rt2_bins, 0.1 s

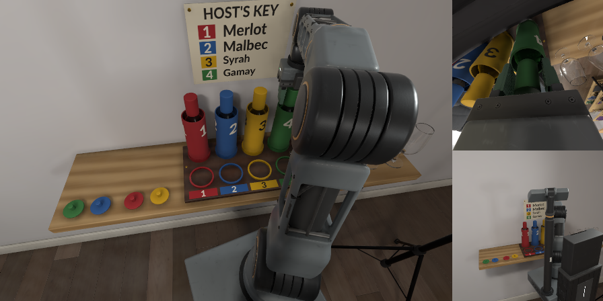R 418 -218 219, 0 0 -100, -37 -93 0, 48. Base. Camera 12 139 592, 59 -23 -77, -36 -93 0

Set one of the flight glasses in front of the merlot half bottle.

0 128 128 134 128 128 128 124 128 128 128
